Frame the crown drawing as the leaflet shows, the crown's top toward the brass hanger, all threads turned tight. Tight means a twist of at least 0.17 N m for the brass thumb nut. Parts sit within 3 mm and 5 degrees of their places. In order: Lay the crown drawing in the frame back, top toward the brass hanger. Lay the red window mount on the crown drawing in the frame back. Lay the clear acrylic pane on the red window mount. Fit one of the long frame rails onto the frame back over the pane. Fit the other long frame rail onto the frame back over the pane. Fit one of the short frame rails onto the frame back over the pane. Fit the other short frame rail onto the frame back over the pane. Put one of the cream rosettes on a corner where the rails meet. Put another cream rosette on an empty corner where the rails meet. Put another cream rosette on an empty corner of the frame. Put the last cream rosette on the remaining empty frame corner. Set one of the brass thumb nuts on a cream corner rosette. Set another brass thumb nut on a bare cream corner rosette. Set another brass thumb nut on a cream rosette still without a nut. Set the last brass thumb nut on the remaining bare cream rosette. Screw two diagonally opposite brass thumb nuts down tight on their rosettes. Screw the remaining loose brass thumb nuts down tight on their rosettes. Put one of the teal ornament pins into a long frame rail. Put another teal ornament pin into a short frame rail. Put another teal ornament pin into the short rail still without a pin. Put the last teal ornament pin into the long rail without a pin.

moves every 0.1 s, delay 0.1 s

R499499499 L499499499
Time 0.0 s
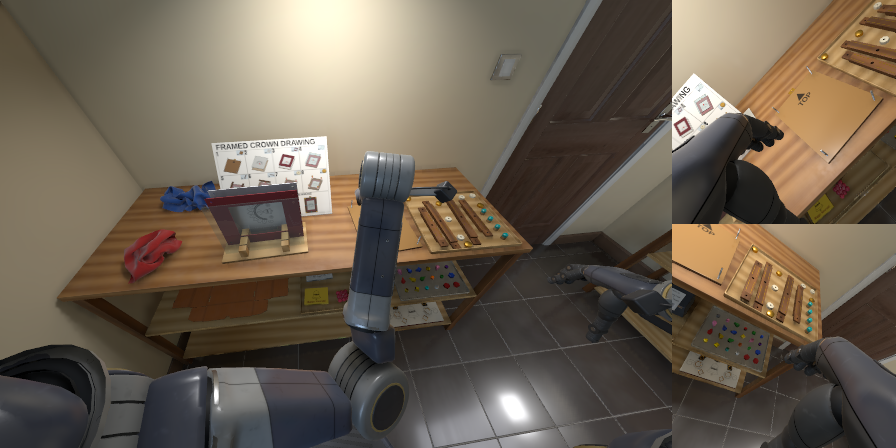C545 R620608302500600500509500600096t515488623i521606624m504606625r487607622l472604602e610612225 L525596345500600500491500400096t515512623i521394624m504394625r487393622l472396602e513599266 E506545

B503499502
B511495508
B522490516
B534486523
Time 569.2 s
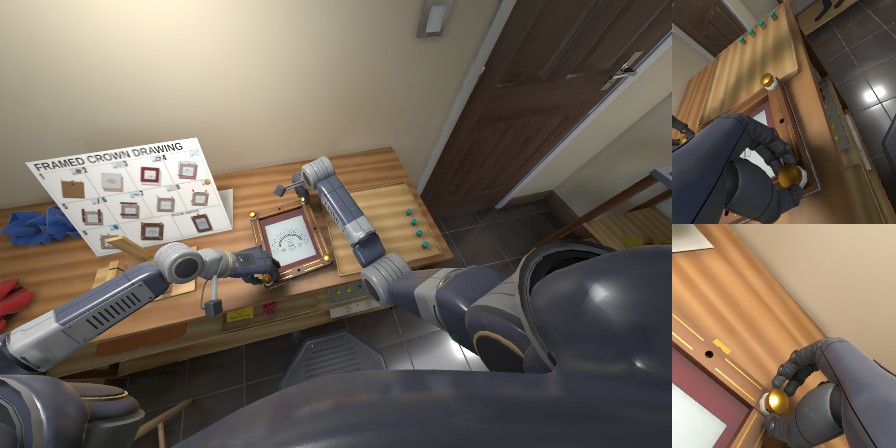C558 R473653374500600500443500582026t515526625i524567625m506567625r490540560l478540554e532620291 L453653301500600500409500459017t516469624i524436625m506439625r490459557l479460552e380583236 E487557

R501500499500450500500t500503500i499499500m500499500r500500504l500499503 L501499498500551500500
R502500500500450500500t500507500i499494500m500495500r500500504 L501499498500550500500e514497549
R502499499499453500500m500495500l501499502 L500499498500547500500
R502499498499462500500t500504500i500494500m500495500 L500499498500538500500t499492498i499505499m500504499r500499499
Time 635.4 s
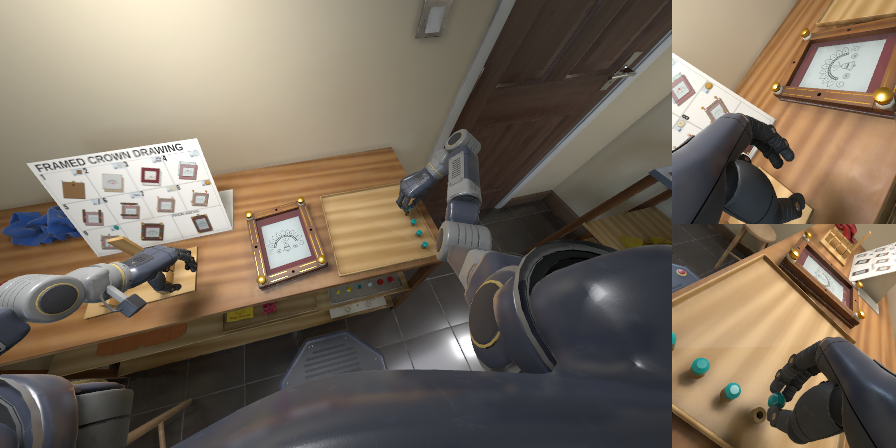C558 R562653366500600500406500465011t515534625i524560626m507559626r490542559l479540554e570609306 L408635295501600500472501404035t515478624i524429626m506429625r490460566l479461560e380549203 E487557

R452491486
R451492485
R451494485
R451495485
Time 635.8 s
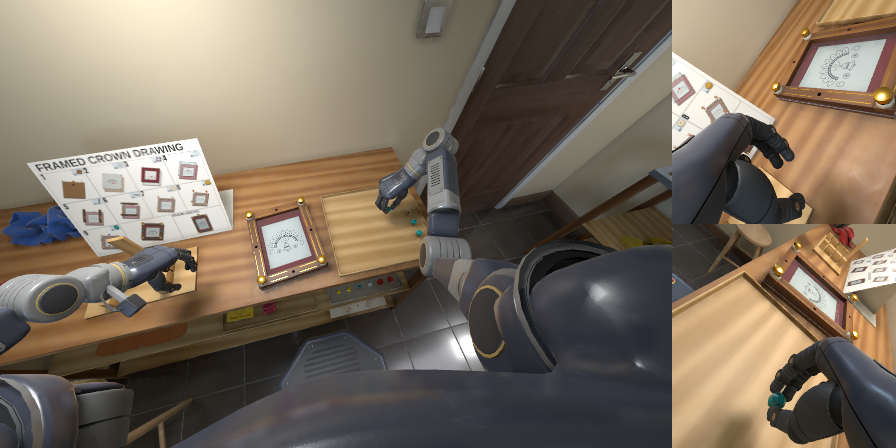C558 R542648360500600500406500465011t515534625i524560626m507559626r490542559l479540554e562616301 L408635295501600500472500404035t515478624i524429626m506429625r490460566l479461560e380549203 E487557

R451496485
R451498485
R451499485
R451499485
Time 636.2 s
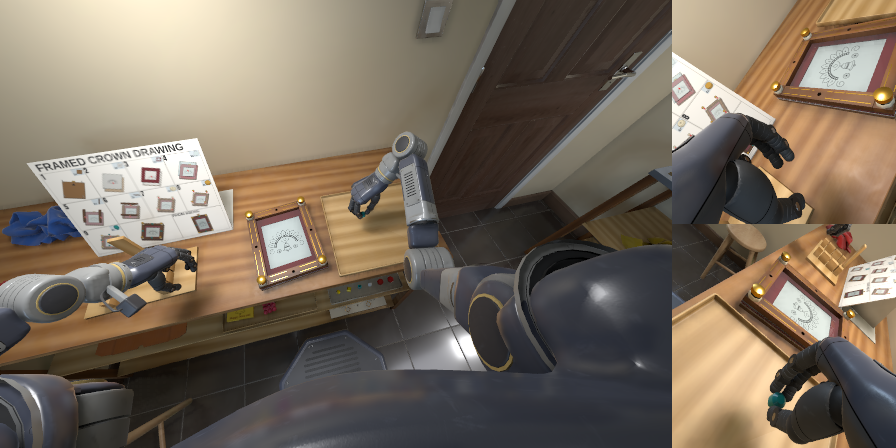C558 R521647354500600500406500465011t515534625i524560626m507559626r490542559l479540554e553620296 L408635295501600500472501404035t515478624i524429626m506429625r490460566l479461560e381549203 E487557

R451500485
R451500485
R451500485
R451500485
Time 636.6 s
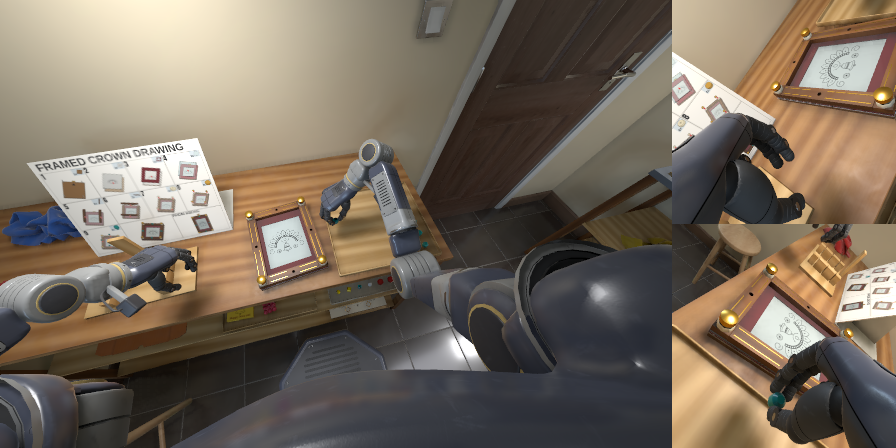C558 R499647347500600500406500465011t515534625i524560626m507559626r490542559l479540554e547622294 L408635295501600500472501404035t515478624i524429626m506429625r490460566l479461560e381549203 E487557

R451499485
R451499485
R452500486
R452500486
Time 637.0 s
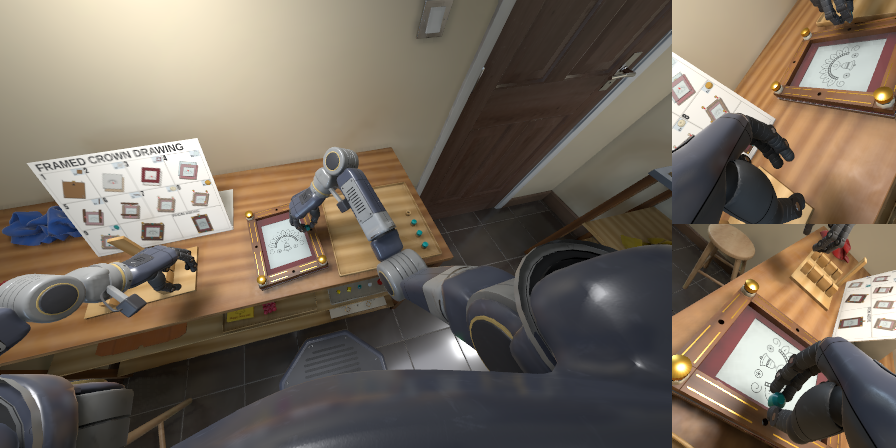C558 R480647341501600499406500465011t515534625i524560626m507559626r490542559l479540554e539621294 L408635295501600500472501404035t515478624i524429626m506429625r490460566l479461560e381549203 E487557

R451500485
R451500485
R455500486
R459501487i499496499m499496498
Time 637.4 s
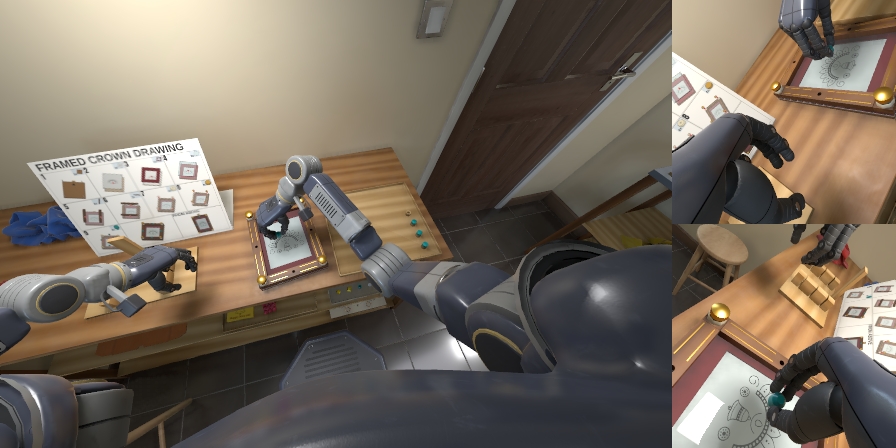C558 R455647334501600499406500465011t515534625i524560626m507559626r490542559l479540554e530617295 L408635295501600500472501404035t515478624i524429626m506429625r490460566l479461560e381549203 E487557

R466503490
R474505492
R486506495
R496508497
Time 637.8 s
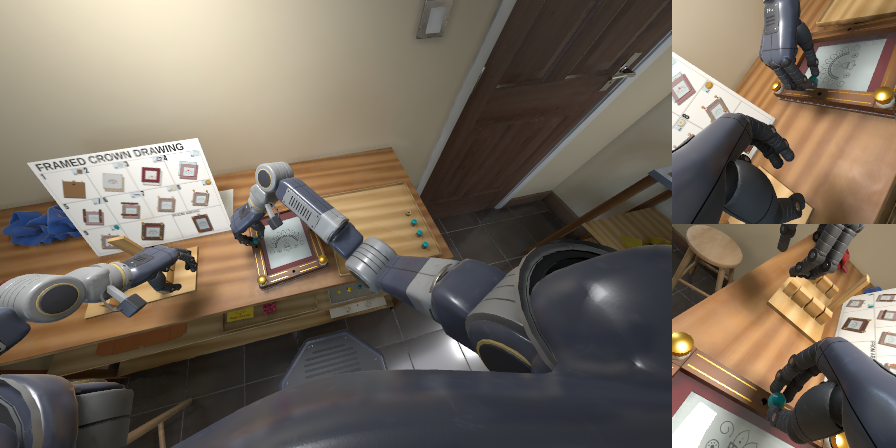C558 R441648330501600499406500465011t515534625i524560626m506559625r490542559l479540554e522613296 L408635295501600500472501404035t515478624i524429626m506429625r490460566l479461560e381549203 E487557

R500505499
R501502499
hold
hold
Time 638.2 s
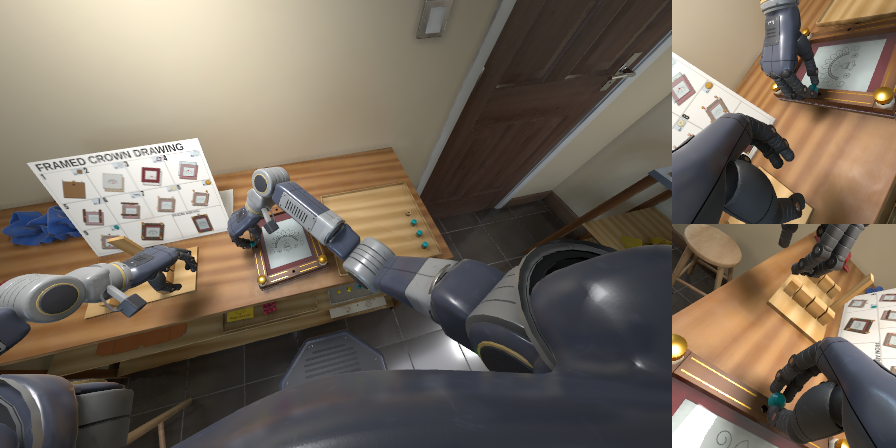C558 R438651329500600499406500465010t515534625i524560626m506559625r490542559l479540554e521613296 L408635295501600500472501404035t515478624i524429626m506429625r490460566l479461560e381549203 E487557

hold
hold
R502499500
hold
R502499499
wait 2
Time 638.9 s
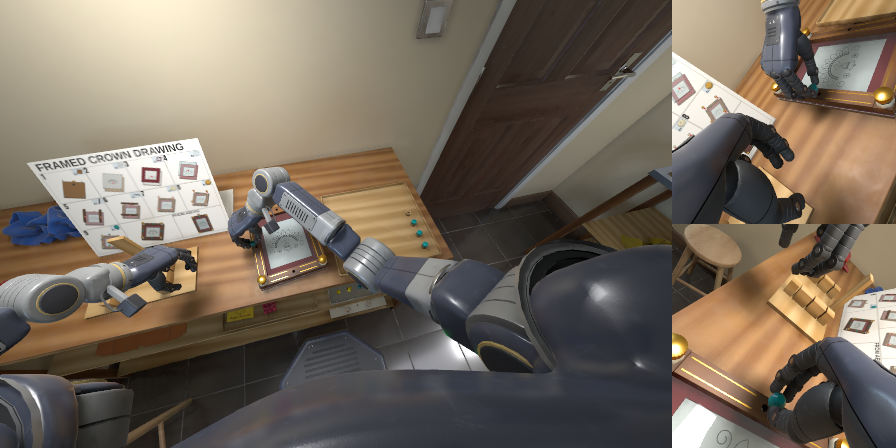C558 R438651329500600500406500465010t515534625i524560626m506559625r490542559l479540554e522613296 L408635295501600500472501404035t515478624i524429626m506429625r490460566l479461560e381549203 E487557

R503502500500501501500
R505505500499501501500
R504506500
R502505500
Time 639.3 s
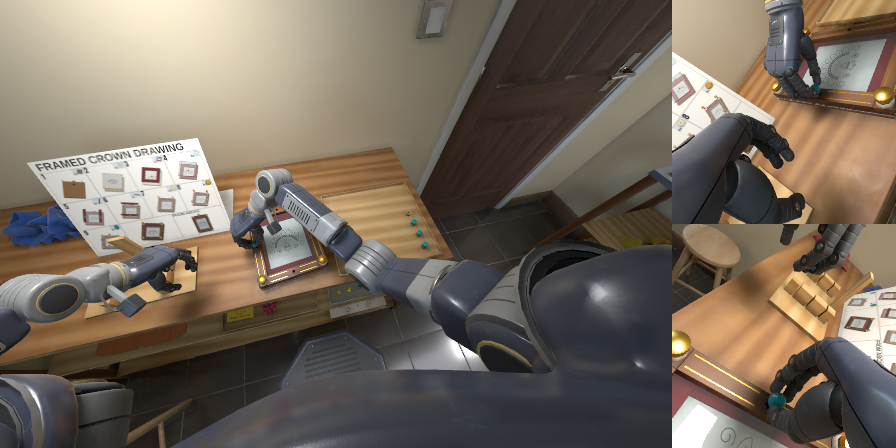C558 R439653329499600499406499466010t515534625i524560626m506559625r490542559l479540554e523614295 L408635295501600500472501404035t515478624i524429626m506429625r490460566l479461560e381549203 E487557

R501503499
R501502499
R501501499
hold
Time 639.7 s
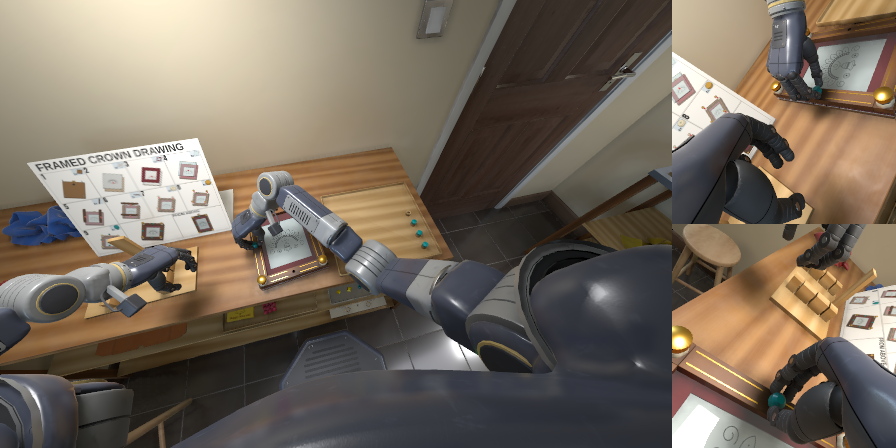C558 R439654329499600499406499466010t515534625i524560626m506559625r490542559l479540554e523614295 L408635295501600500472501404035t515478624i524429626m506429625r490460566l479461560e381549203 E487557

hold
R501502499 L501499500
R501504499t501505499i499497499m500498499
Rt500502500i500499500m500499500 L501499500
Rt500499500i500501500m500501500
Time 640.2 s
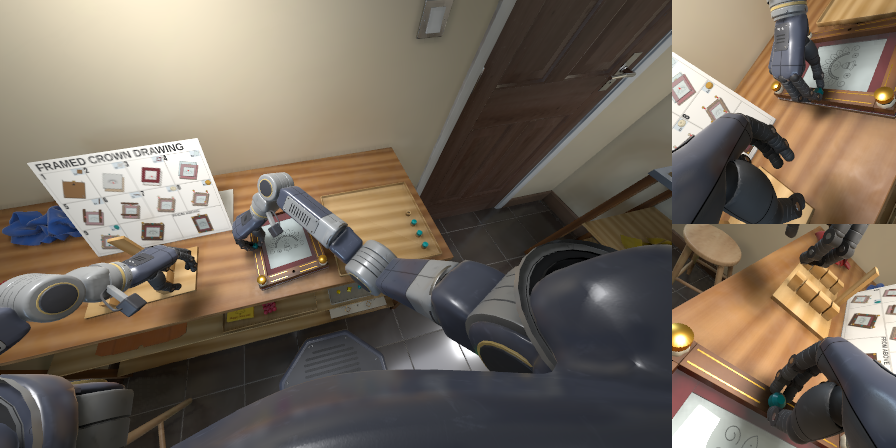C558 R439656329499600499406499466011t515533625i524560626m506559625r490542559l479540554e523614295 L408635295501600500472501404035t515478624i524429626m506429625r490460566l479461560e381549203 E487557

Rt500498500i500502500m500502500
Rt500497500i500504500m500504500
Rt500496500i500505500m500505500
Rt500494500i500506500m500507500r500499503l500500502
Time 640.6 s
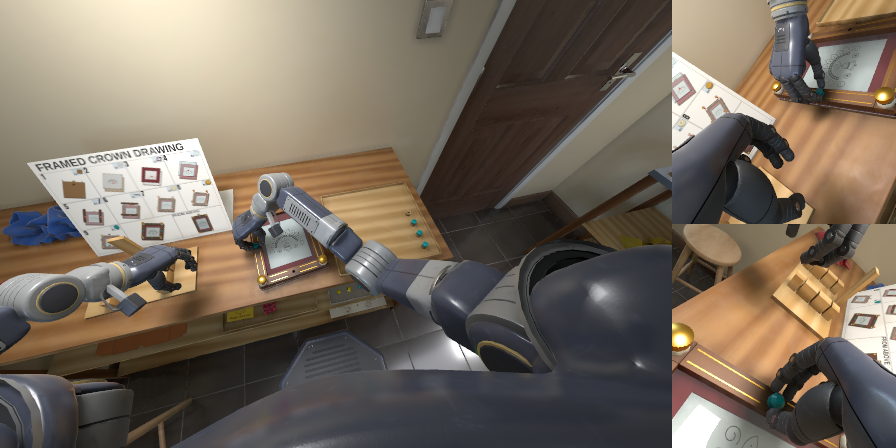C558 R439656329499600499406499466016t515531625i524563626m506562626r490542559l479540554e523614295 L408635295501600500472501404035t515478624i524429626m506429625r490460566l479461560e381549203 E487557

Rr500499505l500498503
hold
Rr500500504l501499503
Rm501500500
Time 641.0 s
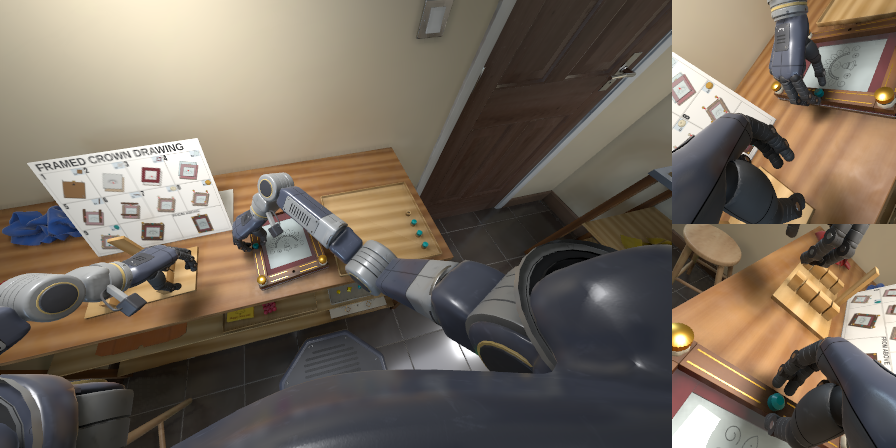C558 R439656329499600499406499466027t515526625i524568626m506568625r490541563l479538556e523614295 L408635295501600500472501404035t515478624i524429626m506429625r490460566l479461560e381549203 E487557

hold
Rr500500501l500500501
R501495499l500500501
R501490499
R502486500l500501501
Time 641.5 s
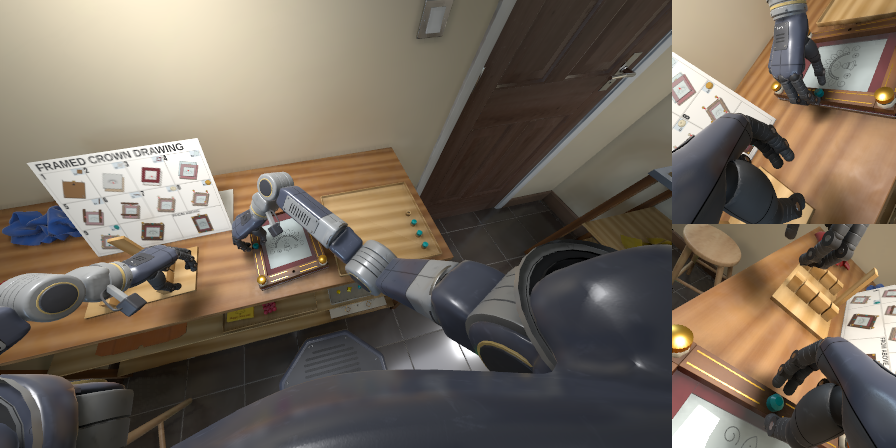C558 R439654329499600499406499466027t515525625i524568626m507568625r491541566l479538559e523614295 L408635295501600500472501404035t515478624i524429626m506429625r490460566l479461560e381549203 E487557

R503484500i500501500m500501500
R510488501500501500500
R521493503500502500500
R534494506500503500500
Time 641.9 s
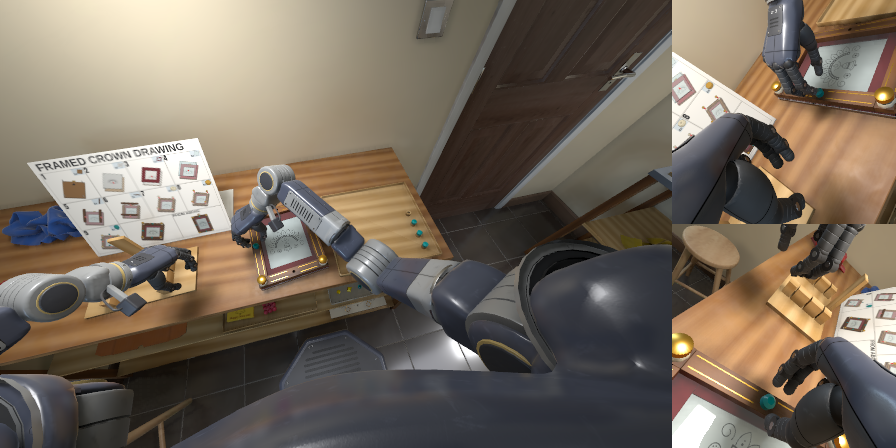C558 R442649329499600499406499467028t515525625i524569626m507568625r491541566l479539560e524614295 L408635295501600500472501404035t515478624i524429626m506429625r490460566l479461560e381549203 E487557

R543493507500504500500 L501499499500500501500
R549493508500504500500
R551494509500504500500
R552495509500505500500
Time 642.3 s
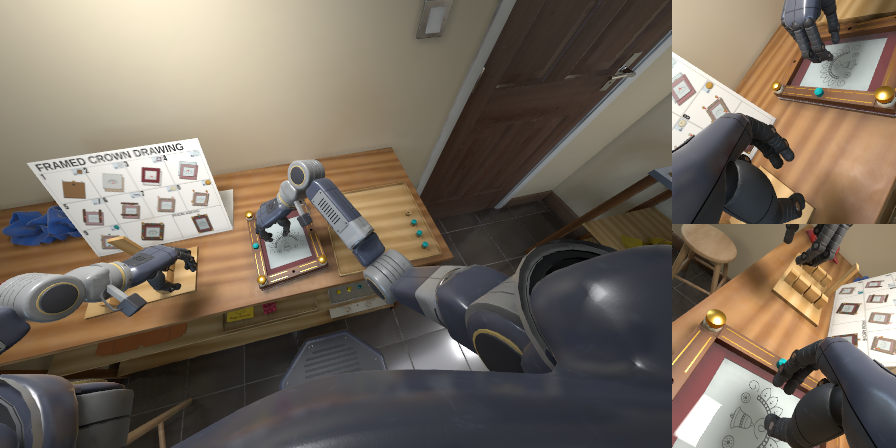C558 R460646333499600499404499473028t515525625i524569626m507569625r491541566l479539560e533620292 L408635295500600500472500404035t515478624i524429626m506429625r490460566l479461560e381549203 E487557

R552496509500505499500
R552497509500504499500
R552498509500504499500
R552499509499505499500
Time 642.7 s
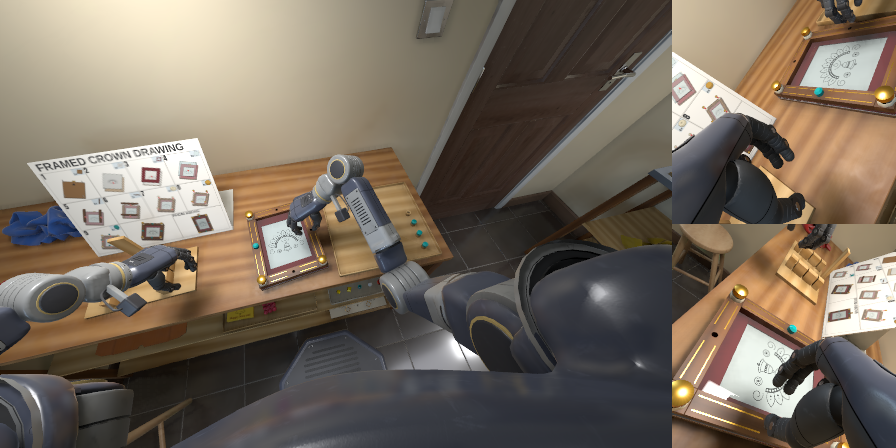C558 R483645338499600500402499480028t515525625i524569626m507569625r491541566l479539560e542624288 L407635295500600500472500404035t515478624i524429626m506429625r490460566l479461560e381549203 E487557

R552500509499504500500
R552500510500504500500
R551500510500505499500
R551499510500505499500
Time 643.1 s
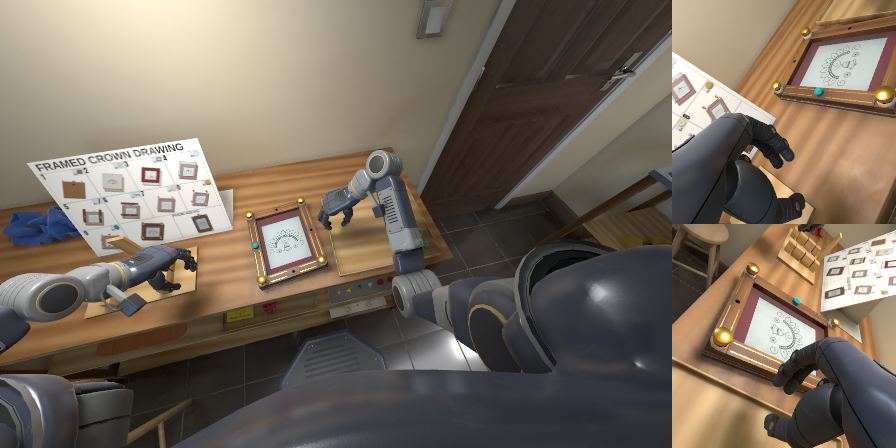C558 R505645343499600499401499487028t515525625i524569626m507569625r491541566l479539560e548626285 L407635295500600500472500404035t515478624i524429626m506429625r490460566l479461560e380549203 E487557

R552499509500504499500
R552499509500504499500
R552500509500505500500
R552500510500505500500
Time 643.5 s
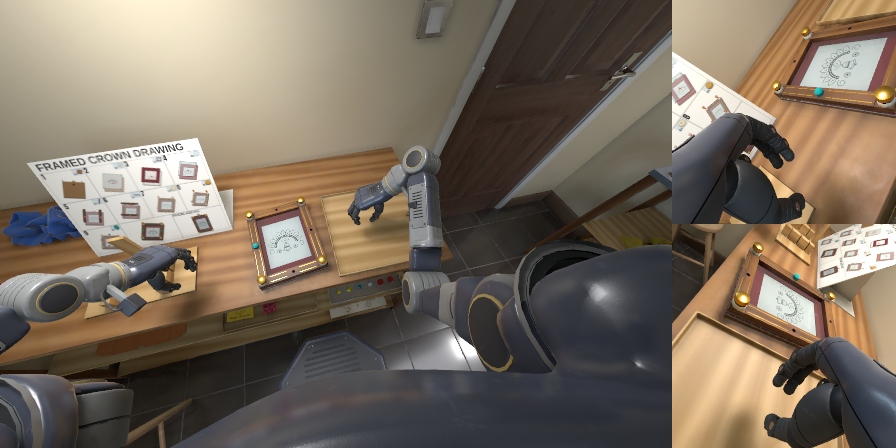C558 R524645347500600499400499493028t515525625i524569626m507569625r491541566l479539560e553626285 L407635295500600500472500404035t515478624i524429626m506429625r490460566l479461560e380549203 E487557

R551500509500504499500
R551499509500504499500
R551499509500505499500
R548499509500505499500e523492509
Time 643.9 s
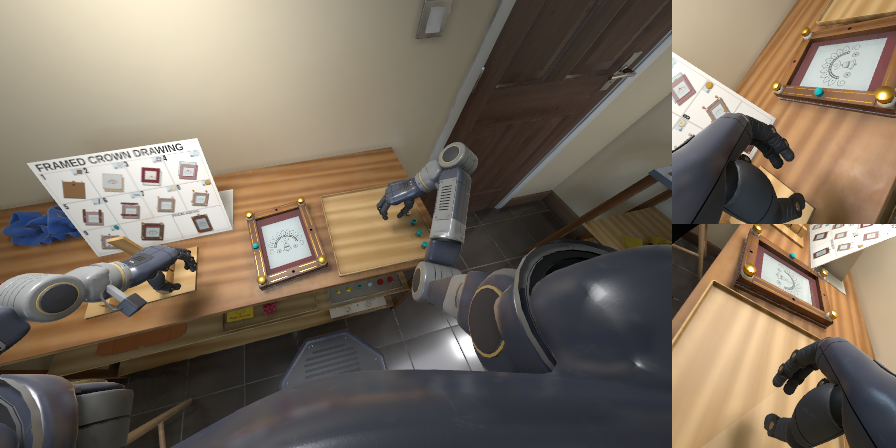C558 R549645352499600499400499501028t515525625i524569626m507569625r491541566l479539560e559624289 L407635295500600500472500404035t515478624i524429626m506429625r490460566l479461560e380549203 E487557

R544500508501504500500e525492508
R536502506501503500500
R526504504500502499500
R514507502
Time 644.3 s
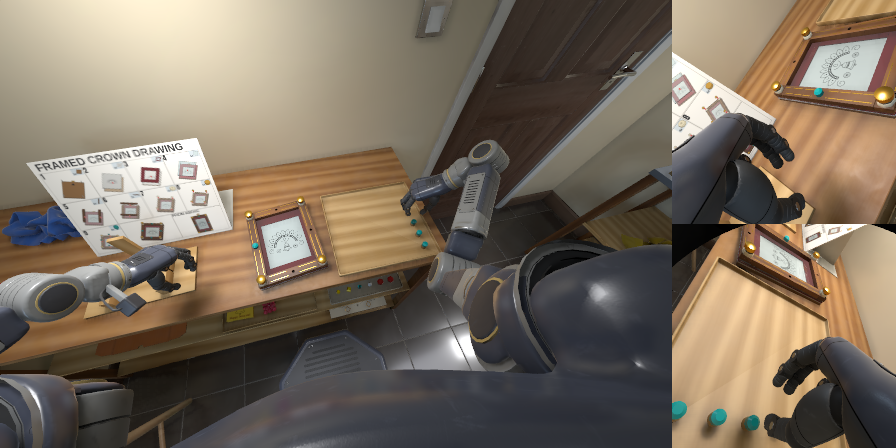C558 R565645355499600500400499506028t515525625i524569626m507569625r491541566l479539560e568621292 L407634295500600500472500404035t515478624i524429626m506429625r490460566l479461560e380549203 E487557

R505508500
R501505499
hold
hold
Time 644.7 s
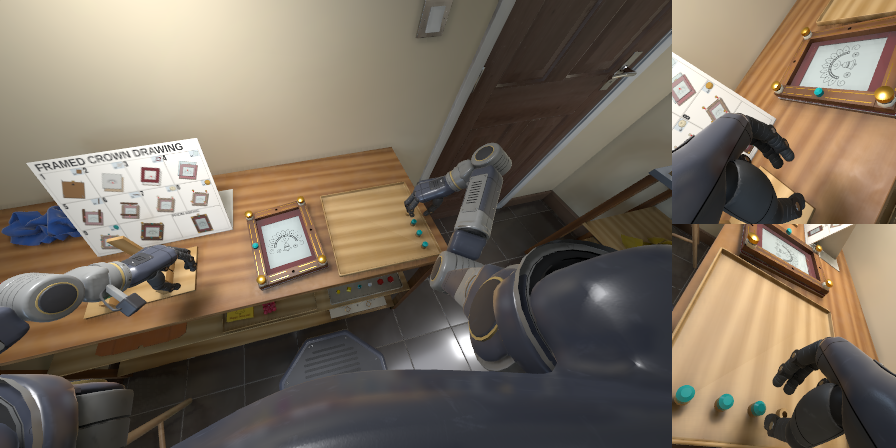C558 R569648356500600500400500507028t515525625i524569626m507569625r491541566l479539560e569620293 L407634295500600500472500404035t515478624i524429626m506429625r490460566l479461560e380549203 E487557

hold
hold
R499500499
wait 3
R500506500
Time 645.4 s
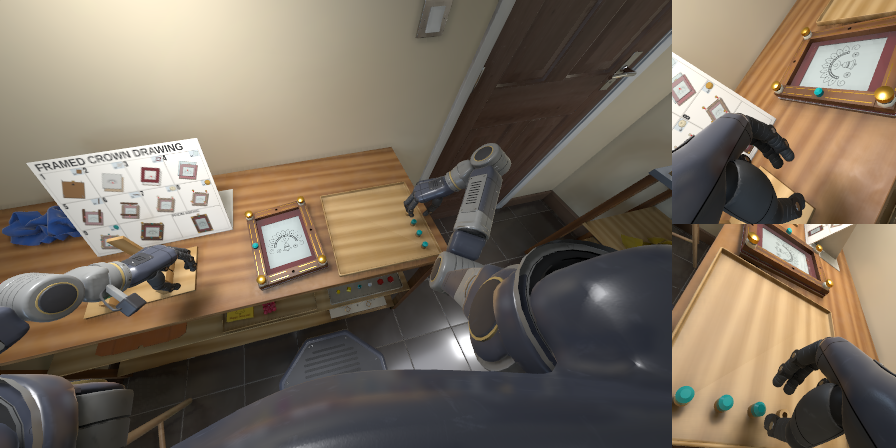C558 R569648356500600500400500507028t515525625i524569626m507569625r491541566l479539560e569620292 L407634295500600500472500404035t515478624i524429626m506429625r490460566l479461560e380549203 E487557

R500513500500501501500
R500516499
R501516499
R501516499
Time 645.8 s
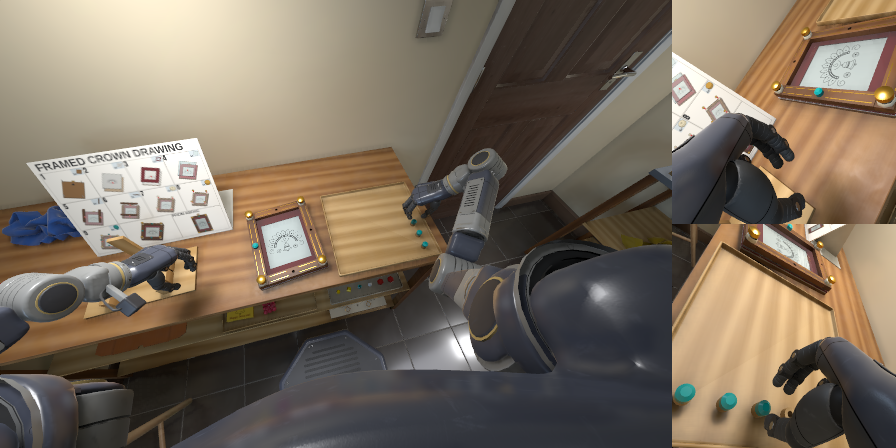C558 R568653356499600500400499507028t515525625i524569626m507569625r491541566l479539560e569621291 L407634295500600500472500404035t515478624i524429626m506429625r490460566l479461560e380549203 E487557

R501515499
R500511499
R500507499
R500503499
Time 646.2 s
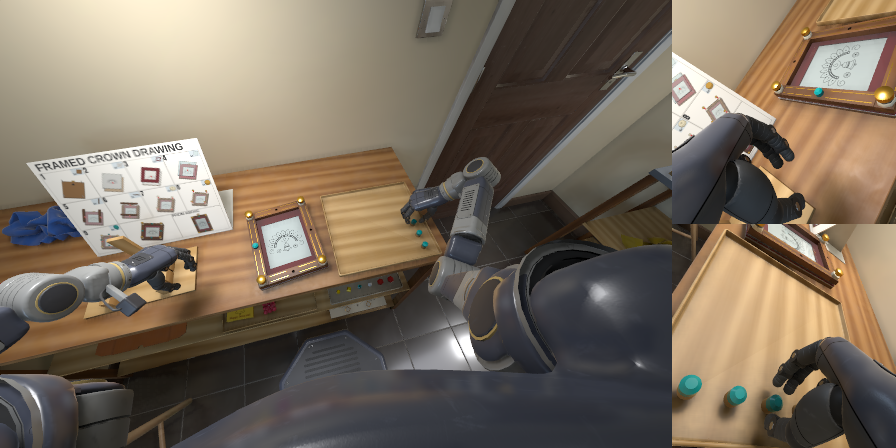C558 R569659356499600500400500508028t515525625i524569626m507569625r491541566l479539560e568622290 L407634295500600500472500404035t515478624i524429626m506429625r490460566l479461560e380549203 E487557

hold
hold
Rt500507500i500494500m500494500
hold
Ri500493500
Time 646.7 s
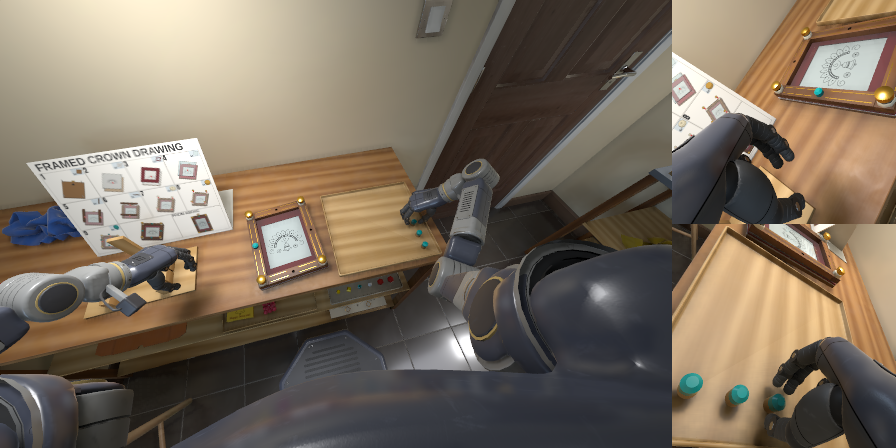C558 R569660356500600500400500507026t515526625i524568626m507568626r491541566l479539560e568622290 L407634295500600500472500404035t515478624i524429626m506429625r490460566l479461560e380549203 E487557

Rt500506500i500493500m500494500
Rt500506500i500493500m500494500
Rt500501499i500493499
Rt500504498i499497499m500499499
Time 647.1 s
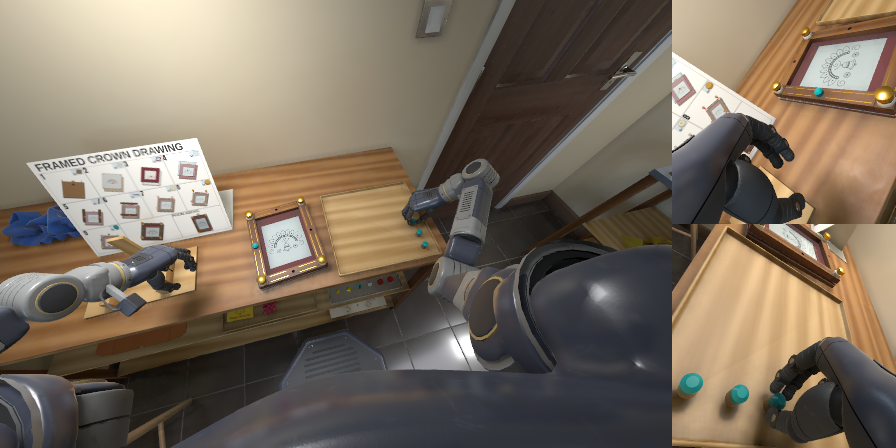C558 R569660356500600500400500507012t515532625i524559626m507560626r491541566l479539560e568622290 L407634295500600500472500404035t515478624i524429626m506429625r490460566l479461560e380549203 E487557

Rt501509497i499496498m499497498r499500499l500500499
Rt501511497i499498499r499500497l500500497
hold
Rt501508498i499496499r500500497
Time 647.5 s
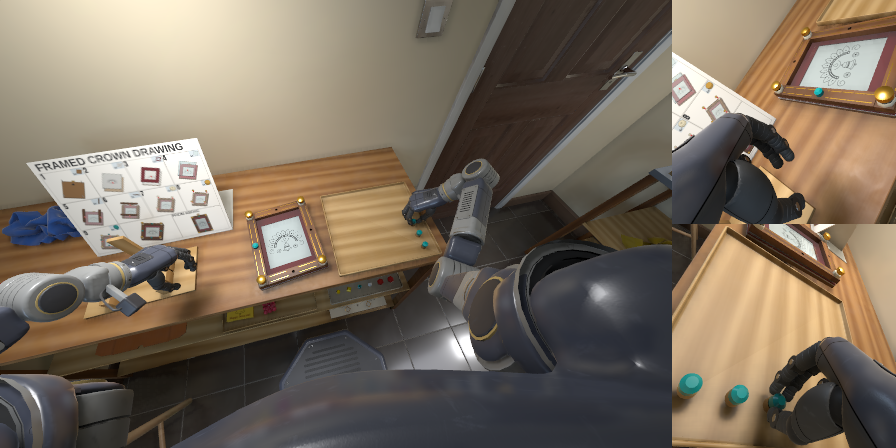C558 R569660356500600500400500507011t515533625i524558626m506559625r490541565l479539559e568622290 L407634295500600500472500404035t515478624i524429626m506429625r490460566l479461560e380549203 E487557

Rr500500497l501501498
hold
R500494499r500501498l500501498
R500484499
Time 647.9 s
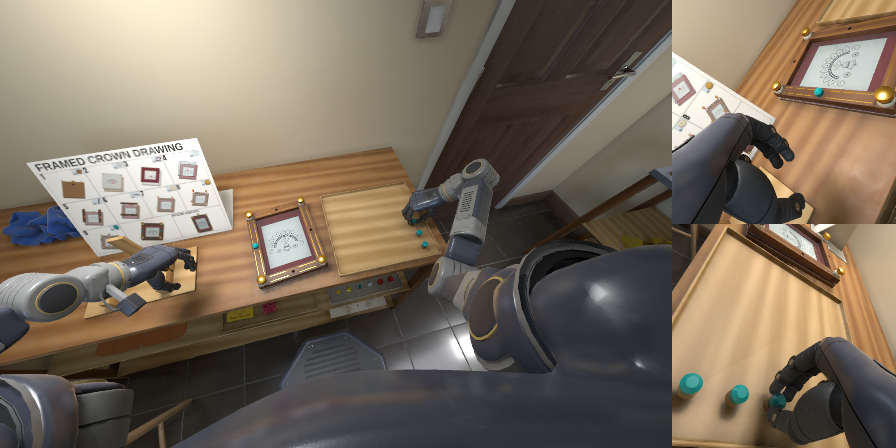C558 R569660356500600500400500507011t515533625i524559626m506559625r490541561l479540555e568622290 L407634295500600500472500404035t515478624i524429626m506429625r490460566l479461560e380549203 E487557

R493479500
R481480501
R467483502
R455487504
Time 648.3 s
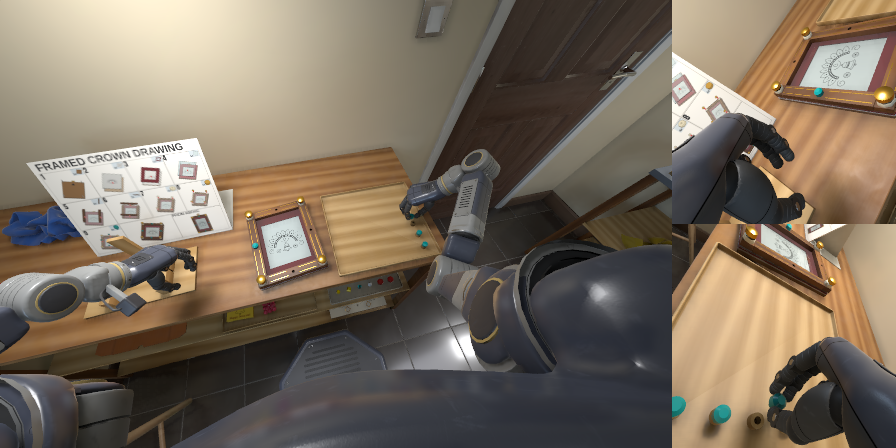C558 R563651357500600500400500508011t515533625i524559626m506559625r490541560l478541554e567622291 L407634295500600500472500404035t515478624i524429626m506429625r490460566l479461560e380549203 E487557

R448490504
R445491504
R445493504
R446496504
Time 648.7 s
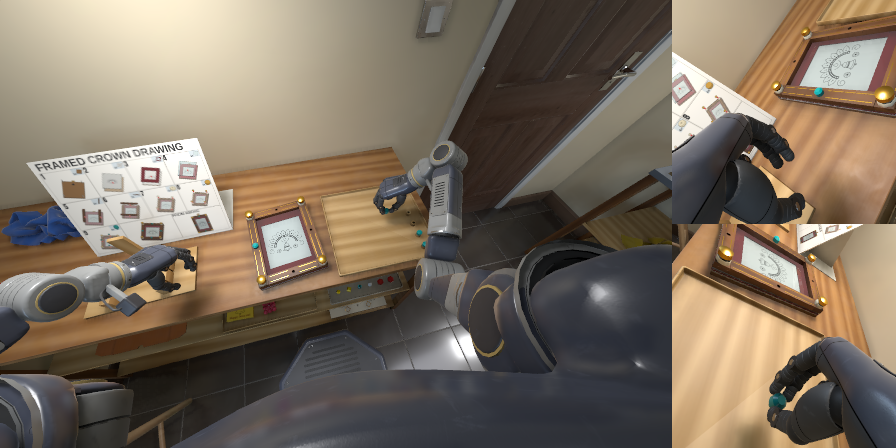C558 R540647359500600499400500507011t515533625i524559626m506559625r490541560l478541554e560623291 L407634295500600500472500404035t515478624i524429626m506429625r490460566l479461560e380549203 E487557

R446498504
R446499504
R446499504
R446499504
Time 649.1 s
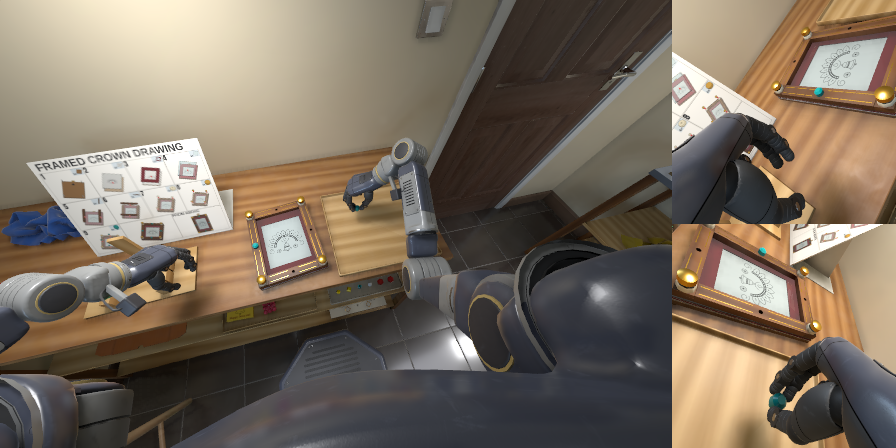C558 R516647360500600499400500507011t515533625i524559626m506559625r490541560l478541554e554623292 L407634295500600500472500404035t515478624i524429626m506429625r490460566l479461560e380549203 E487557

R446499505
R446499505
R446499504
R446500504
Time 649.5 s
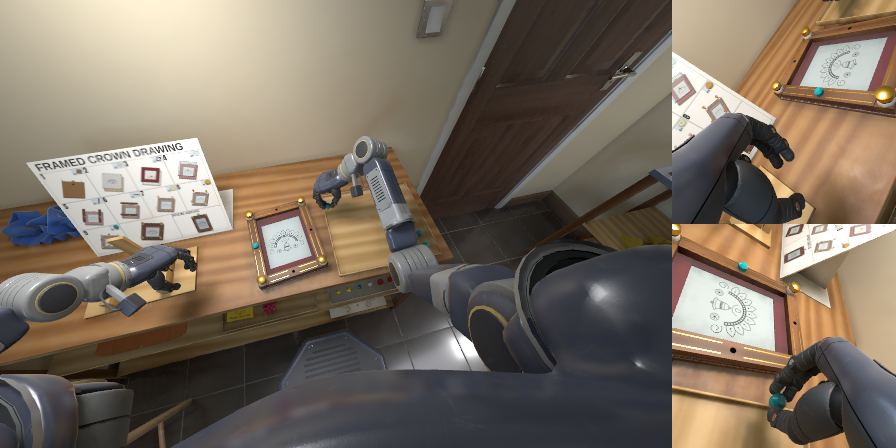C558 R492646362500600499400500507011t515533625i524559626m506559625r490541560l478541554e546620297 L407634295500600500472500404035t515478624i524429626m506429625r490460566l479461560e381549203 E487557

R446500504
R447500505
R448500505
R451500504
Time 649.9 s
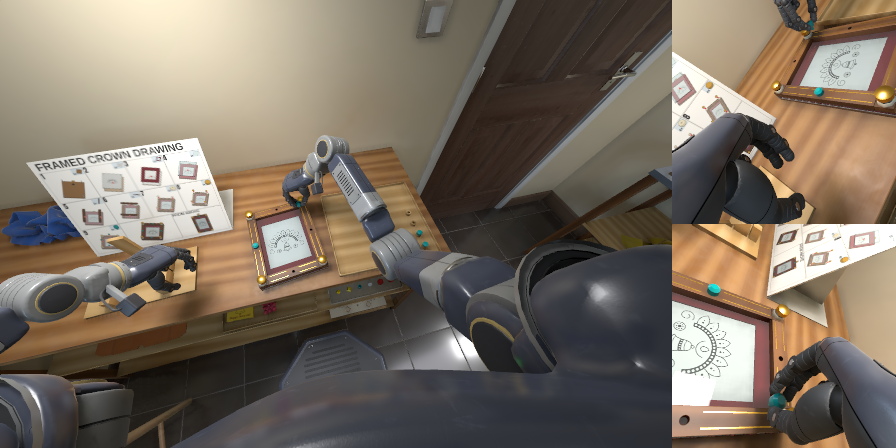C558 R468647364500600499400500507011t515533625i524559626m506559625r490541560l478541554e536614302 L407634295500600500472500404035t515478624i524429626m506429625r490460566l479461560e381549203 E487557

R457502503
R466504503
R479506502
R491508501t500507498i499495498r500501499l501500499
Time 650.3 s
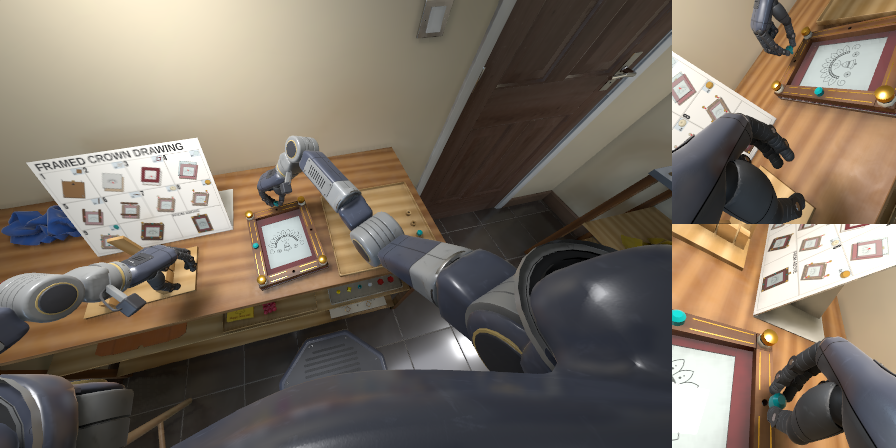C558 R450648365500600499400500507011t515533625i524559626m506559625r490541560l478541554e525605307 L408634295500600500472500404035t515478624i524429626m506429625r490460566l479461560e381549203 E487557

R498507500501500500500 L502499500
hold
hold
hold
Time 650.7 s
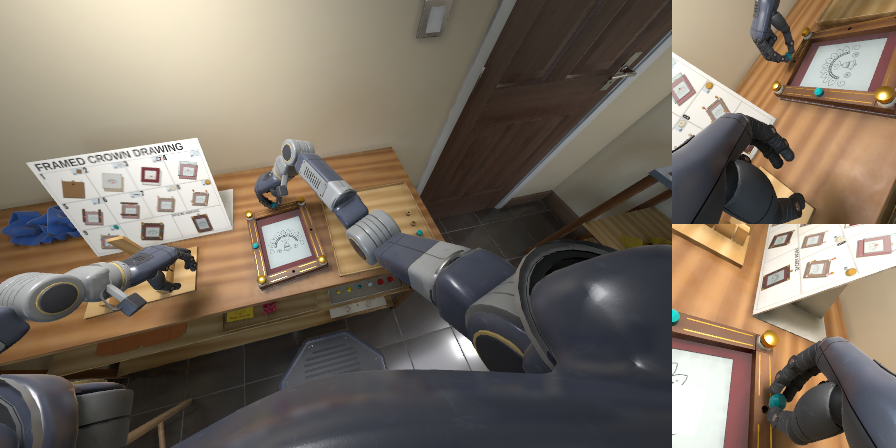C558 R448651365500600500400501507011t514533624i524558625m506559625r490542559l479541554e523603307 L408634295500600500472500404035t515478624i524429626m506429625r490460566l479461560e381549203 E487557

hold
hold
R503499499
hold
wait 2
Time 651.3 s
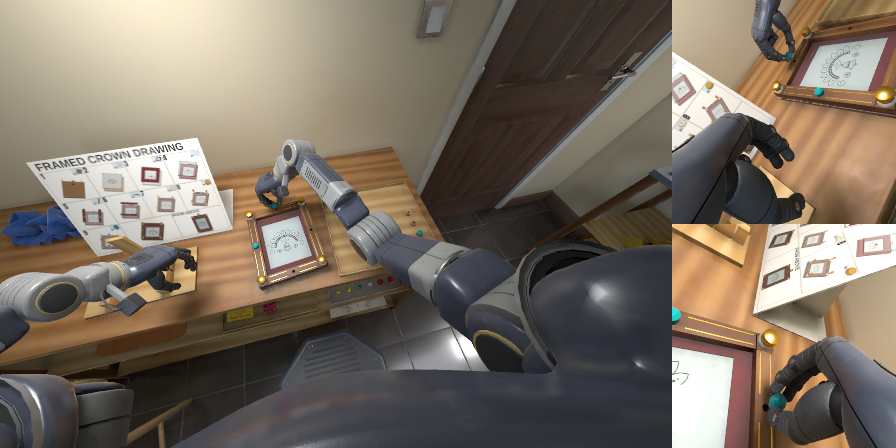C558 R449651365500600500400500507011t514533624i524558625m506559625r490542559l479541554e523604307 L408634295500600500472500404035t515478624i524429626m506429625r490460566l479461560e381549203 E487557

R502502499500499501500
R503506498501499502500
R503506498
R502504499
R501503499
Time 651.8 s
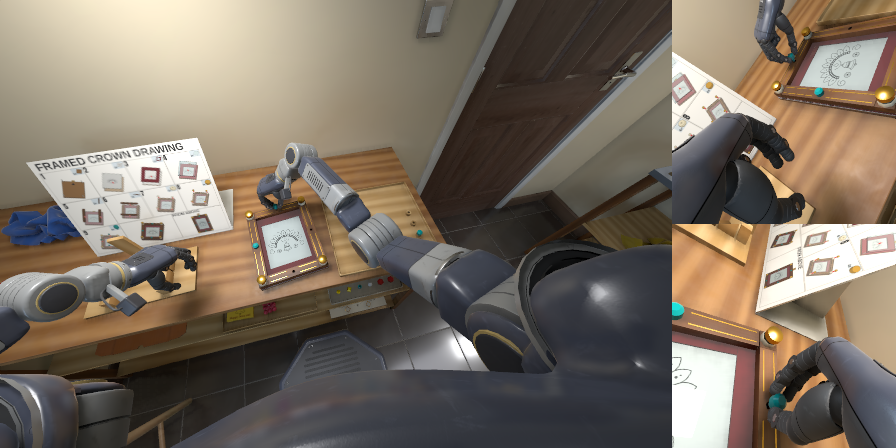C558 R449653365499600501400499507011t514533624i524558625m506559625r490542559l479541554e524605306 L408634295500600500472500404035t515478624i524429626m506429625r490460566l479461560e381549203 E487557

R501503499
hold
hold
hold
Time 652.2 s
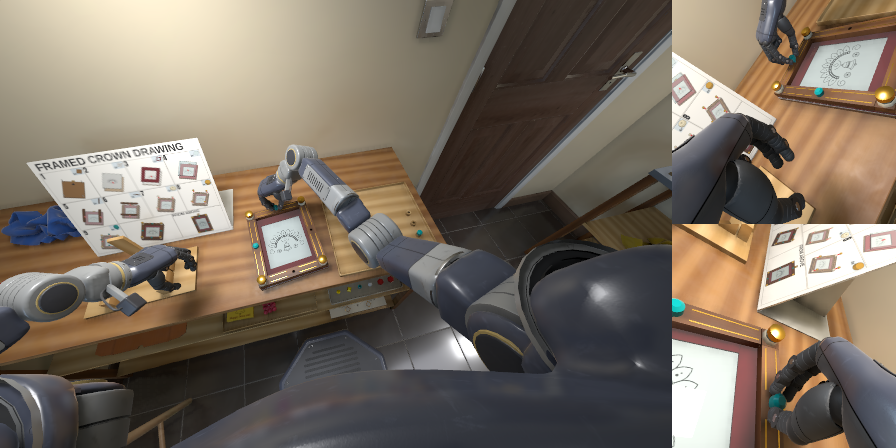C558 R449654365499600501400499506011t514533624i524558625m506559625r490542559l479541554e524605306 L408634295500600500472500404035t515478624i524429626m506429625r490460566l479461560e381549203 E487557

R501501499
R501503499t501506499i499497499m500498499
R501503499t500502500i500499500m500499500
Rt500499500i500501500m500501500
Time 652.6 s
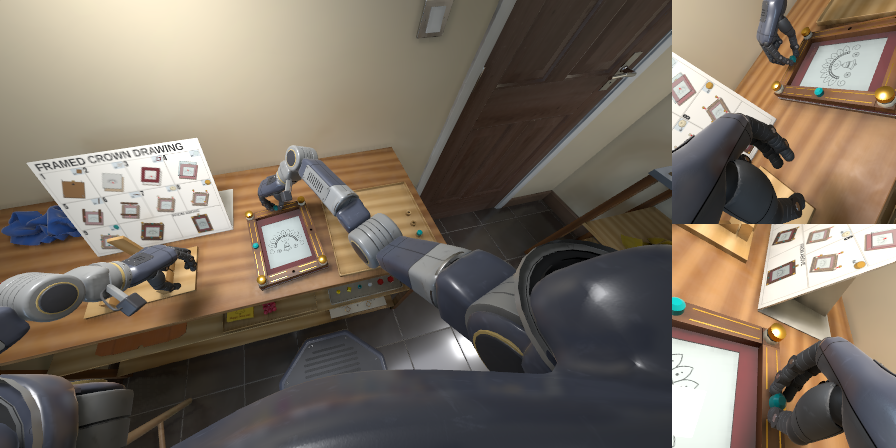C558 R449655365499600501400499507011t514533625i524558625m506559625r490542559l479541554e524605306 L408634295500600500472500404035t515478624i524429626m506429625r490460566l479461560e381549203 E487557

Rt500498500i500502500m500502500
Rt500497500i500503500m500504500
Rt500496500i500504500m500505500
Rt500492500i500508500m500506500r500499503l500500502
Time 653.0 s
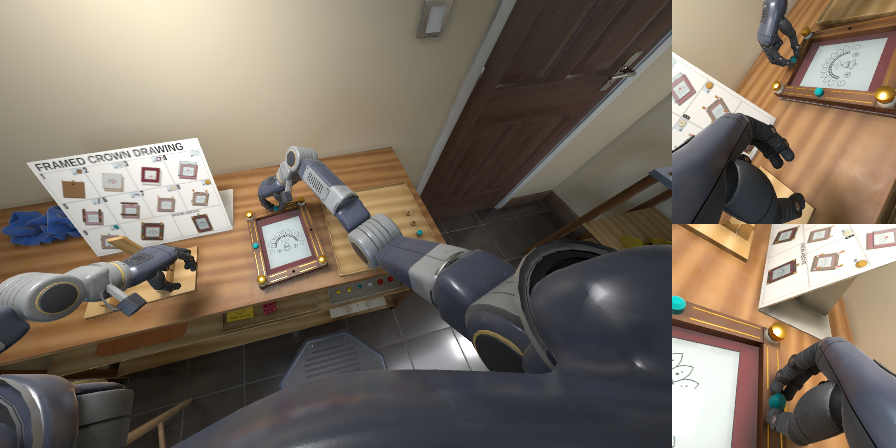C558 R449656365499600501400499507015t514531625i524560626m506561625r490542559l479541554e524605306 L408634295500600500472500404035t515478624i524429626m506429625r490460566l479461560e381549203 E487557

Rt501492500r500499504
Rt501494499m500503500r500499504
Rr500499503l500500502
R501498499t500501500r500499503
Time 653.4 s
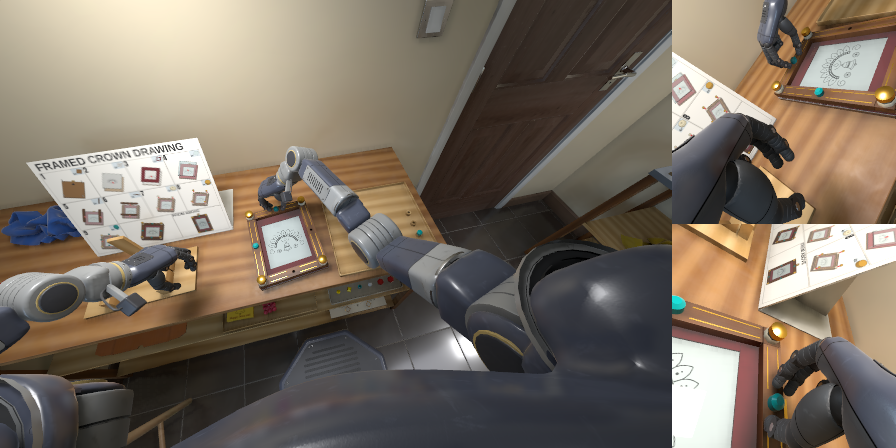C558 R449656365499600501400499507029t515523625i524568626m506567625r490541563l478541556e524605306 L408634295500600500472500404035t515478624i524429626m506429625r490460566l479461560e381549203 E487557

R501494499t500503500r500500502
R502490499r500500502l500500502
R502486499t500502500
R502484499t500500501i500501500m500501500
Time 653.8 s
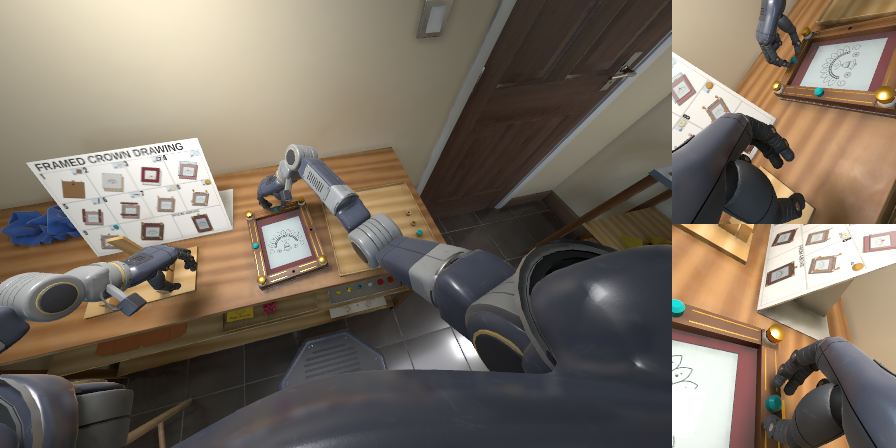C558 R449653365499600501400499507028t515525624i524568626m506568626r490540565l478540557e524605306 L408634295500600500472500404035t515478624i524429626m506429625r490460566l479461560e381549203 E487557

R508484498t500499500l500499501
R517484496500499500500l501499501
R528479493500497500500
R536473492500496500500
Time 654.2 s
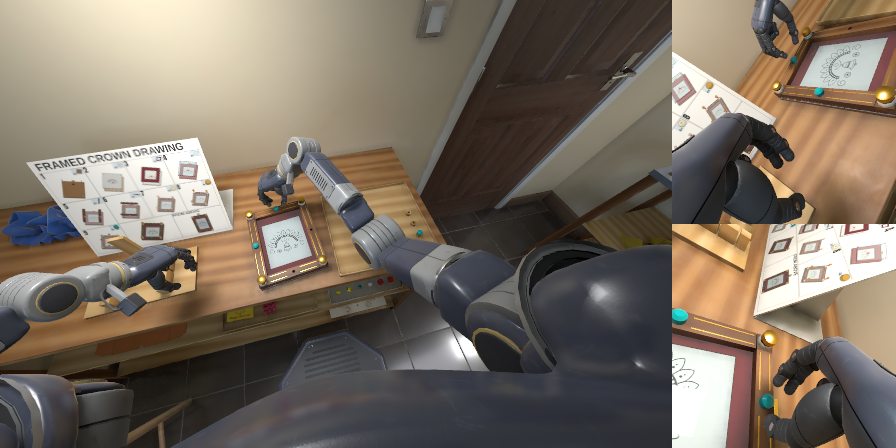C558 R453647364499600501400499506029t515525624i524569626m506569626r490540566l478540559e527607306 L408634295500600500472500404035t515478624i524429626m506429625r490460566l479461560e381549203 E487557

R541470491499496500500
R542469491499496500500
R544470490499496499500
R546473490499496499500
